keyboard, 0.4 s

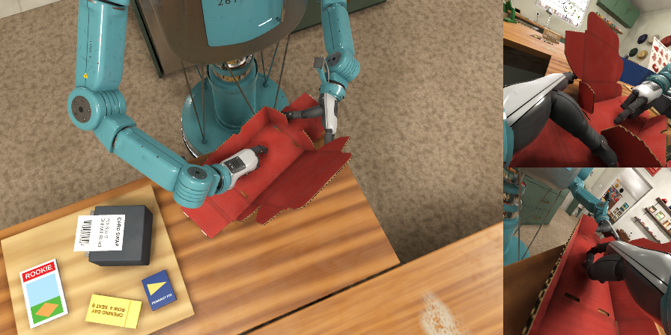R -15 936 359, 17 98 13, 80 -22 57, 0, tips 33 78 95, 29 112 120, 5 40 64. L 107 908 427, -81 37 -44, -47 3 88, 96, tips 18 31 114, 26 -141 99, 4 -150 105. Base. Camera 930, -1 93 37, 100 1 0

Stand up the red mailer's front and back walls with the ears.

R> index 0 -1 0 L> a20 f6 w13 i2 q4 j1
